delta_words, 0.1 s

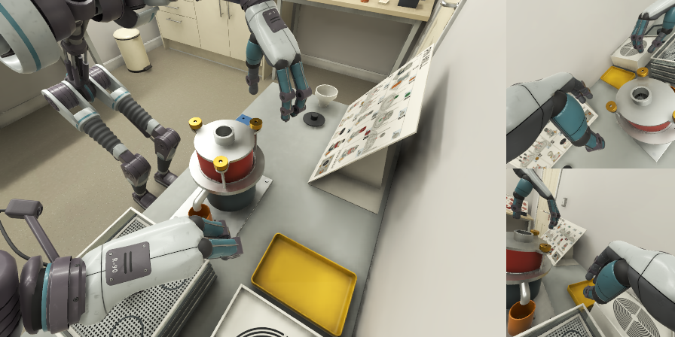R -63 360 135, 36 87 32, 89 -43 16, 15, tips 21 40 153, 30 76 154, 6 75 154. L 40 296 439, 1 100 -1, -64 1 77, 95, tips 22 0 153, 34 -116 155, 9 -116 155. Base. Camera 540, 0 77 63, 100 -1 0

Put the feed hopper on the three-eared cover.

R right 0 open 1t500500500i500500500m500500500 L right 31 down 15 away 44 tipaway 0 open 1t500501500i500499500m500499500 B500500500
